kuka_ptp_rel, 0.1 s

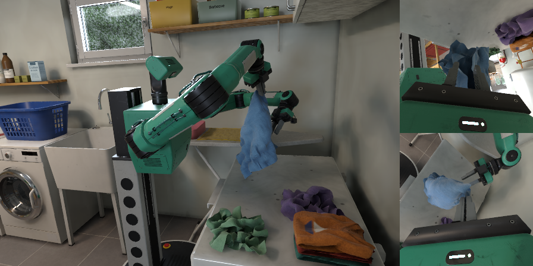R joints 122 31 -82 100 -59 72 -59, 510 12 401, 17 56 -81, 66 55 51, 2. L joints 96 45 -89 91 143 -80 -101, 560 128 195, -38 -68 -63, 65 -68 33, 33. Torso joints 554. Base. Camera 538 -1163 551, -24 93 -26, 97 24 -6

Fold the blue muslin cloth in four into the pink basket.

R: GRIP(2.3)
L: PTP_REL {A1 -0.61, A2 -2.04, A3 0.61, A4 -2.14, A5 -0.63, A6 -1.93, A7 -3.46}
